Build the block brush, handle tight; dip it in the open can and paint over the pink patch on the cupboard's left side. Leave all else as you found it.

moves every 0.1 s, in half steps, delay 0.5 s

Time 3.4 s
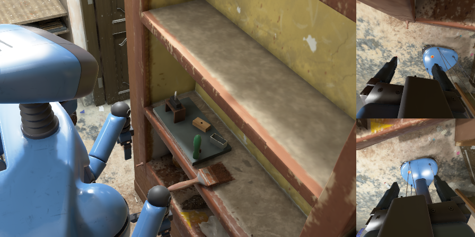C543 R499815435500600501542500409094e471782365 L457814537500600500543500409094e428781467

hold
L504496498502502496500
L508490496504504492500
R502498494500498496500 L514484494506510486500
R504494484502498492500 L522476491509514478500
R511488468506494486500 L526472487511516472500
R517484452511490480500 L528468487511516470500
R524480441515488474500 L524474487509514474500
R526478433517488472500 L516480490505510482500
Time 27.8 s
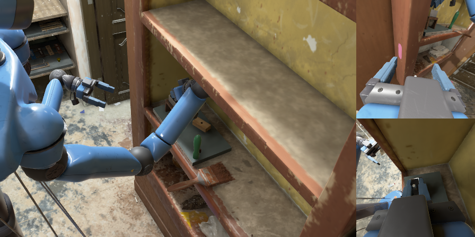C543 R511734540464566566588500548018e482740459 L441767570594524477476500403094e377775507

R502482488498506502503
R509482476500516502500
R513484464500524502517
R517490464500530502500
R523498471502532500513
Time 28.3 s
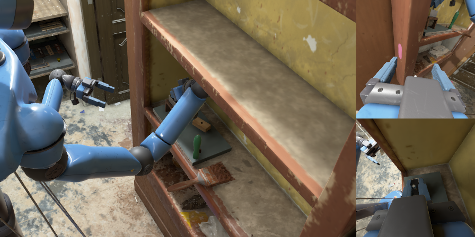C543 R511734541464566566588500548018e482740459 L441767570594524477476500403094e377775507

R525506477502534498500
R525510481500534498513
R523514481498534500500
R521516479498534500512
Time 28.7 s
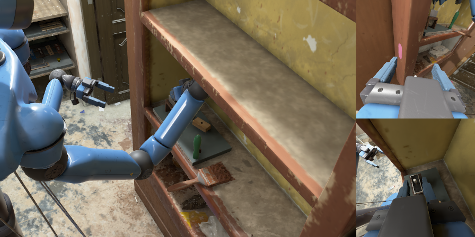C543 R513730535473566570594502535035e482742456 L441767570594524477476500403094e377775507

R521516477498534498500
R523516477498534500509
R523518477496534500500
R521520479496534500500
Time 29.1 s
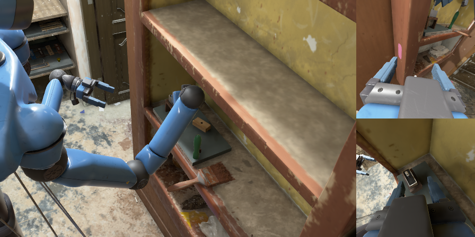C543 R518731530492566575600501510061e478748451 L441767569594524477476500403094e377775507

R521524481496534500500
R521524483496534500500
R519526483496534500500
R519526483498534502500
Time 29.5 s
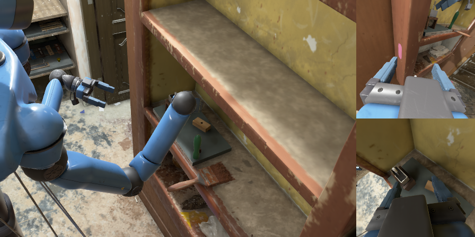C543 R523735524512567573599501483083e474754448 L441767569594524477476500403094e377775507

R519526483498534502500
R517526482496532500500
R512520486498524500500
R508512492500516500500
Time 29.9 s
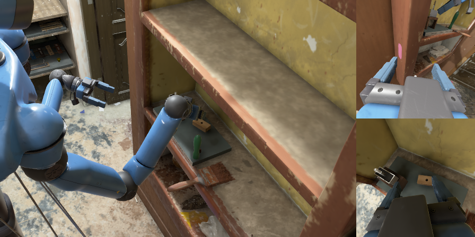C543 R528740520530569566591500458083e469757446 L441767570594524477476500403094e377775507

R504506496500508500500
hold
hold
R504506504
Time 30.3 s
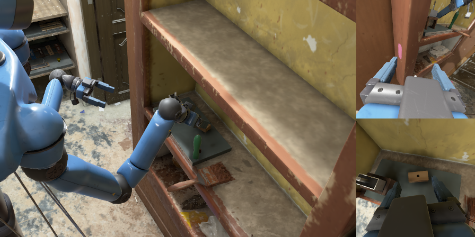C543 R532746516544571555578500437083e464760445 L441767569594524477476500403094e377775507

R510514510500502500500
R515526518
R519532525
R519530523
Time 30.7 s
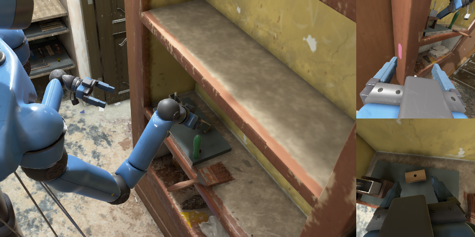C543 R533748516547571553574500433083e463761445 L441767570594524477476500403094e377775507

R515522518500500500460
R510516512500500500460
R506510506500500500460
hold
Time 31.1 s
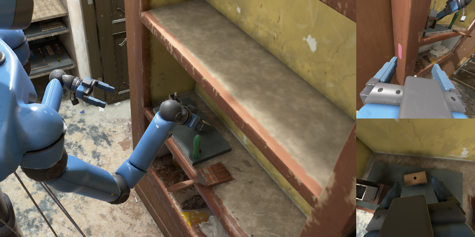C543 R535752519548571552574500433083e463761445 L441767569594524477476500403094e377775507

hold
R500498500500500500460
R500500500500500500490
R500500500500500500490
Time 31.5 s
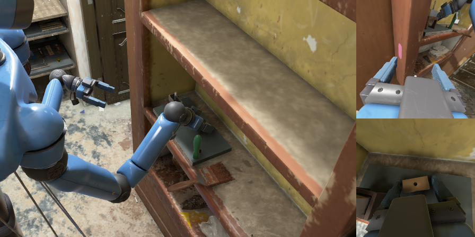C543 R538757522547571552574500433083e463760446 L441767570594524477476500403094e377775507

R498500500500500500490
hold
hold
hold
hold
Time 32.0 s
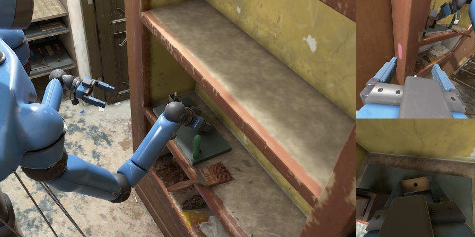C543 R539757522547571552574500433065e463760446 L441767569594524477476500403094e377775507

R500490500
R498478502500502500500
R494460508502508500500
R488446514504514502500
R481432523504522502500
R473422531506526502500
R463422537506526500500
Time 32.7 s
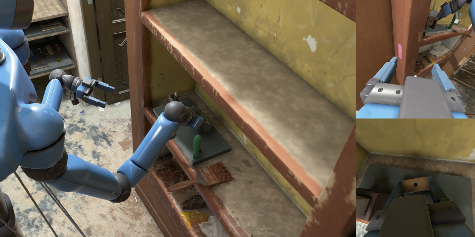C543 R538756523548571552574500432065e463760446 L441767569594524477476500403094e377775507

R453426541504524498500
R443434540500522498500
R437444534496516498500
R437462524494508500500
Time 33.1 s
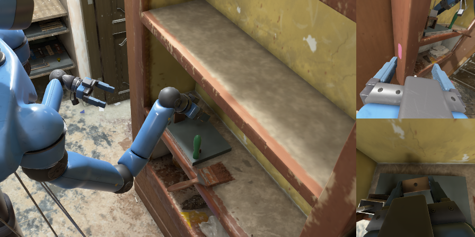C543 R535743527553570547564503423066e465756453 L441767569594524477476500403094e377775507

R444482514494504500500
R460496507494500500500
R476504503
R490504500498500502500
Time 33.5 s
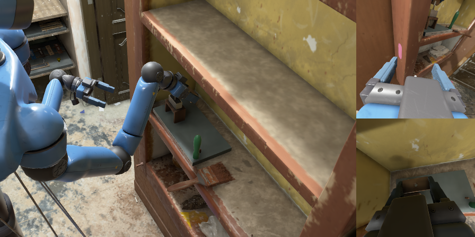C543 R524728535561569538550504413065e462748466 L441767570594524477476500403094e377775507

hold
hold
hold
R498504500
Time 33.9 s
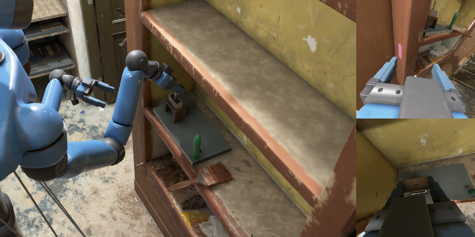C543 R514724538562570534548500412065e456745473 L441767570594524477476500403094e377775507

R498510500502500498500
R498514500
R500516500
R500522500
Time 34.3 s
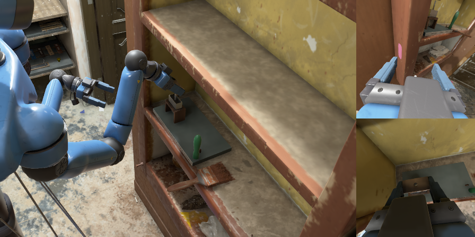C543 R513725538562571533548500412065e455745473 L441767569594524477476500403094e377775507

R500528500
R500532500
R500536500498500502500
R500542498496500504500
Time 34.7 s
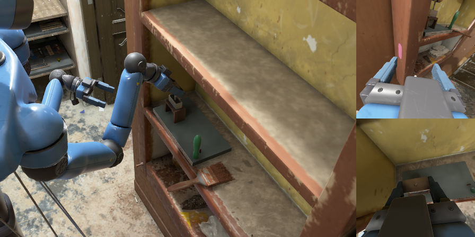C543 R513727539562570534548500412065e455747472 L441767570594524477476500403094e377775507

R500552500494500508500
R506504504500500500500
hold
hold
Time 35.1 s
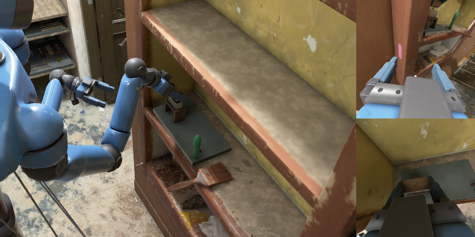C543 R513732539563569535548501412065e453749469 L441767569594524477476500403094e377775507

hold
hold
R500496500
R500492500
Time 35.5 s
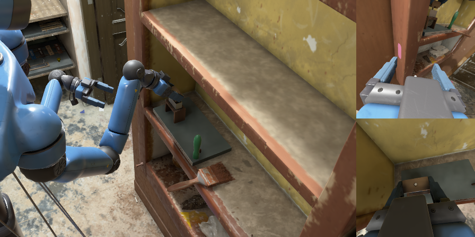C543 R513732539564568536548501412065e453751468 L441767569594524477476500403094e377775507

R502490500
R502490500
R500490500
R498492500
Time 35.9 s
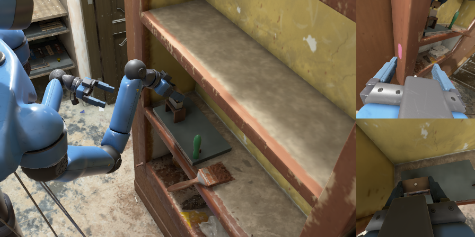C543 R513732539564568535548501412065e453750469 L441767569594524477476500403094e377775507

hold
hold
hold
R500494498498500502500
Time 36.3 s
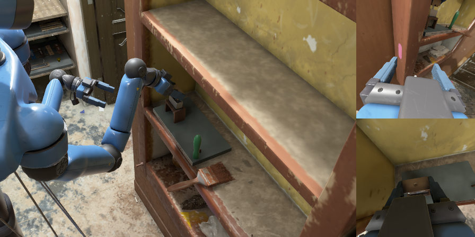C543 R514731539564568535548501412065e453750469 L441767570594524477476500403094e377775507

R498488498
R498486498498500504500
R496488498496500504500
R498498498
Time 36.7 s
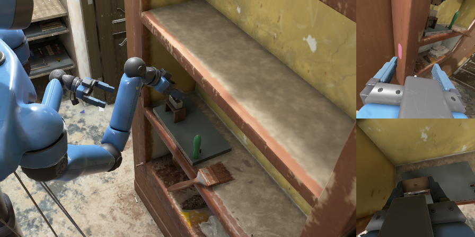C543 R513730539564568535548501412065e453749470 L441767569594524477476500403094e377775507

R498510498
R500524498
R500532500
R500534500500500502500
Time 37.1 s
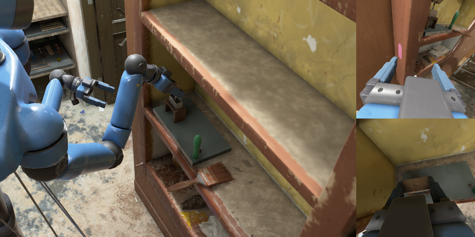C543 R513728539562570534548500412065e454747471 L441767570594524477476500403094e377775507

R500532500500500504500
R500528500498500504500
R500526500
R500524500498500504500
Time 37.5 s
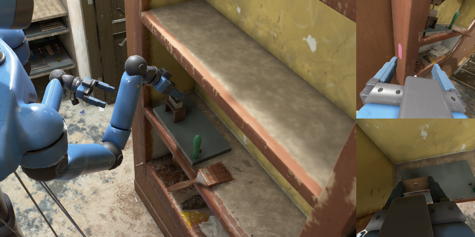C543 R513731539562571533548500412065e454748471 L441767570594524477476500403094e377775507

R500522500
R500514500498500504500
R500508500498500502500
hold
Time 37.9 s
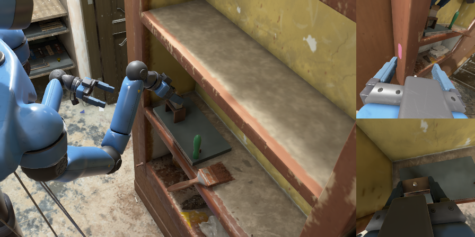C543 R513736539561572533548500412065e453751468 L441767569594524477476500403094e377775507

R500506500
hold
hold
R500504500500500500517
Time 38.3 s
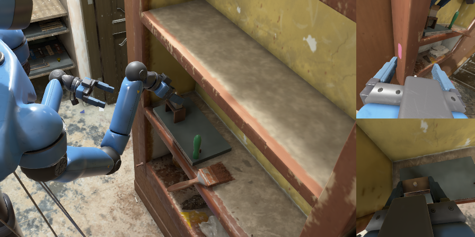C543 R513736539562571534548500412065e453751468 L441767569594524477476500403094e377775507

R500500500
hold
hold
hold
hold
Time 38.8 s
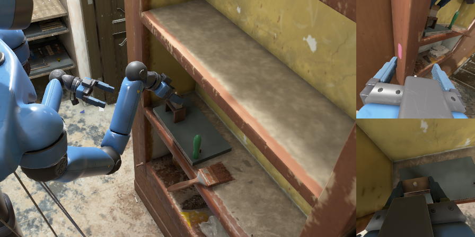C543 R513736539562571534548500412065e453751468 L441767569594524477476500403094e377775507

hold
hold
R494490496
R488480492500498500500
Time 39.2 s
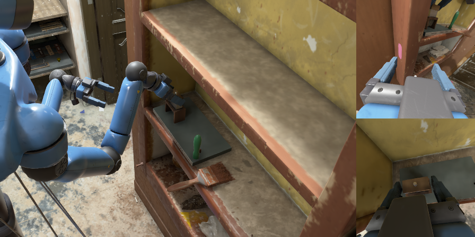C543 R513736539562571534548500412082e453751468 L441767570594524477476500403094e377775507

R478466485500492496500
R471458473500486494494
R483460459504478490500
R501468450506470488490
R520482445508468488500
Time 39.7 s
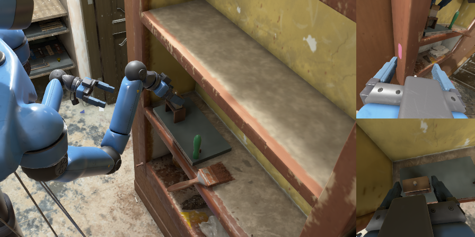C543 R512735538562571534548500412082e453751468 L441767570594524477476500403094e377775507

R530490443508468488495
R534494443508468490500
R534496443508468490494
R534498441508468490500
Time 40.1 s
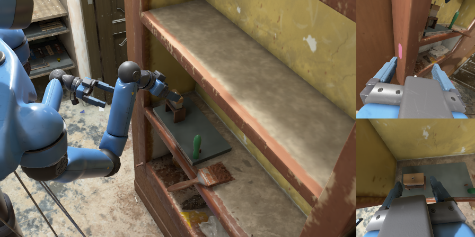C543 R508726532560567544559499420071e452752466 L441767570594524477476500403094e377775507

R534498437508466492494
R536498429506466494500
R538500423506466494500
R538504419508466496500
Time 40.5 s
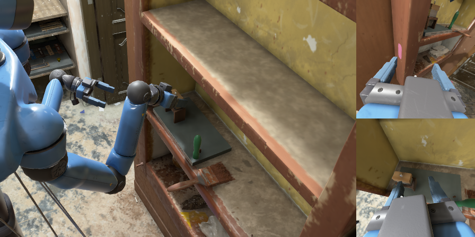C543 R514724519553559562577497437061e458759454 L441767569594524477476500403094e377775507

R538508415508466498500
R532520415508466502500
R524532419510468504497
R514540432510474506500
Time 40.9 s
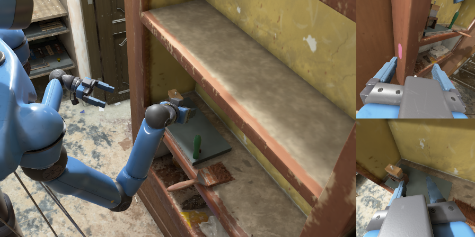C543 R521724504538552576591495458055e465762439 L441767570594524477476500403094e377775507

R506542448508480506500
R501532468504486504500
R499520482502492502500
R498508492500496500500
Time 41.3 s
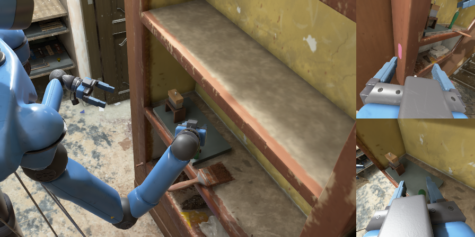C543 R529727485517546587598496482055e471763424 L441767569594524477476500403094e377775507

hold
R500500500
hold
R500500502
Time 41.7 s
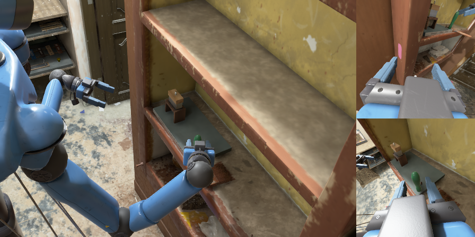C543 R530735475503542591600500496052e470765416 L441767569594524477476500403094e377775507

R500502508
R500508516
R501516530
R503520542
R501522544
R501520542
